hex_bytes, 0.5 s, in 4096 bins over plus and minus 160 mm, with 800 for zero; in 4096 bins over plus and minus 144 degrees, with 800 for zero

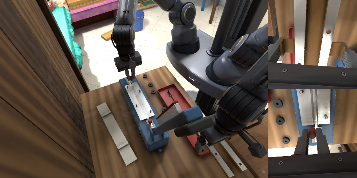R -70 544 538, 0 100 0, -93 0 -36, 14. L 208 542 206, 0 100 0, -94 0 -35, 103. Base. Camera 666, -8 76 64, 99 10 0

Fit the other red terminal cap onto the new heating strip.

73B853878800800800FFF7FC8017FF80080080026B800800800
